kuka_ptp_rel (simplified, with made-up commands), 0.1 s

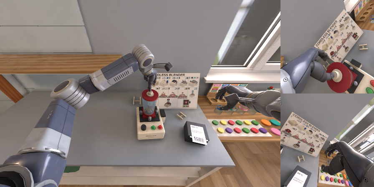R joints 88 99 -73 120 66 -58 50, 484 -323 331, 33 -2 -94, 94 -10 33, 38, tips 15 20 124, 24 74 126, 6 74 125, -10 40 66, -22 39 60. L joints 12 94 -70 71 63 -83 41, 605 -2 312, -1 0 -100, -97 26 1, 53, tips 16 -15 125, 24 -83 126, 7 -83 126, -10 -40 66, -21 -40 59. Torso joints 603. Base. Head 6 39. Camera 118 8 655, 77 9 -64, 11 -99 0

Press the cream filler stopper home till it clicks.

R: PTP_REL {A1 0.17, A2 -0.02, A3 0.08, A4 0.17, A5 0.02, A6 0.00, A7 0.01}
R: GRIP(38.2)
L: PTP_REL {A1 0.16, A2 1.07, A3 1.03, A4 0.13, A5 0.69, A6 -1.29, A7 -0.26}
L: GRIP(96.0)
L: SET_thumb({thumb_x 0.0, thumb_y 1.6, thumb_z -0.8})
